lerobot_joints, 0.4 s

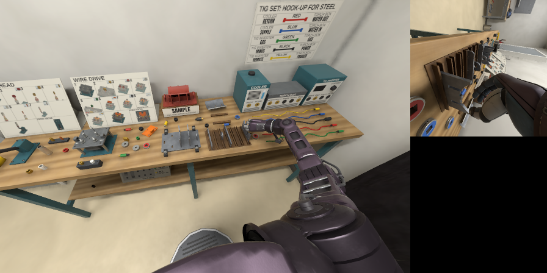R joints 18 49 -3 61 108 -55 -143, 547 -431 93, 81 -13 -57, 16 99 0, 16, tips 12 25 104, 20 54 106, 5 54 105, -9 34 55, -18 33 50. Torso joints 780. Base. Head -19 50. Camera 123 -29 637, 61 -21 -77, -33 -94 0
{"j1.pos": 17.7, "j2.pos": 49.2, "j3.pos": -3.4, "j4.pos": 60.7, "j5.pos": 107.5, "j6.pos": -55.0, "j7.pos": -142.9, "grip.pos": 20, "thumb_x.pos": 12.2, "thumb_y.pos": 24.9, "thumb_z.pos": 104.2, "index_x.pos": 20.4, "index_y.pos": 53.8, "index_z.pos": 105.6, "middle_x.pos": 5.3, "middle_y.pos": 53.6, "middle_z.pos": 105.2, "ring_x.pos": -8.5, "ring_y.pos": 34.1, "ring_z.pos": 54.9, "little_x.pos": -17.9, "little_y.pos": 32.8, "little_z.pos": 49.8, "t1.pos": 780.4, "forward.pos": 0.0, "left.pos": 0.0, "turn_left.pos": 0.0, "pan.pos": -19.1, "tilt.pos": 50.1}

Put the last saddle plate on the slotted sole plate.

{"j1.pos": 20.3, "j2.pos": 45.1, "j3.pos": -3.4, "j4.pos": 52.0, "j5.pos": 107.3, "j6.pos": -56.4, "j7.pos": -150.8, "grip.pos": 21, "thumb_x.pos": 12.2, "thumb_y.pos": 25.0, "thumb_z.pos": 104.2, "index_x.pos": 20.5, "index_y.pos": 54.2, "index_z.pos": 105.7, "middle_x.pos": 5.3, "middle_y.pos": 53.4, "middle_z.pos": 105.4, "ring_x.pos": -8.5, "ring_y.pos": 34.1, "ring_z.pos": 55.0, "little_x.pos": -18.4, "little_y.pos": 32.8, "little_z.pos": 49.0, "t1.pos": 780.4, "forward.pos": 0.0, "left.pos": 0.0, "turn_left.pos": 0.0, "pan.pos": -19.1, "tilt.pos": 50.1}
